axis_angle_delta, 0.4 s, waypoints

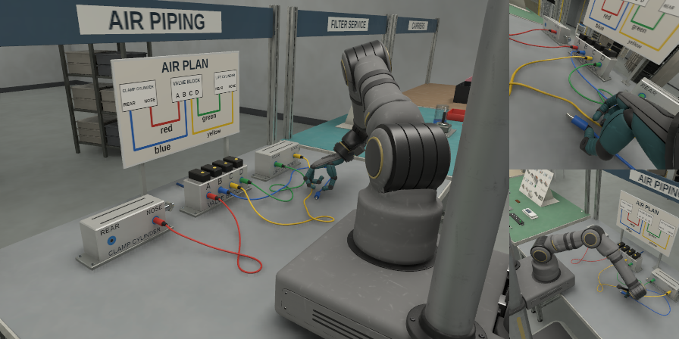R 366 -308 14, -9 32 -94, 94 34 3, 8, tips 15 25 91, 15 54 92, 6 37 62. Base. Camera -101 592 450, 57 -74 -35, -79 -61 1

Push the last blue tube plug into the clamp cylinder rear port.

position: 0.0 0.0 -1.6; rotation: -0.27 -0.96 0.00 0.5; gripper: 0.8; thumb: 0.0 0.0 0.0; index: 0.0 0.0 0.0; middle: 0.0 0.0 0.0
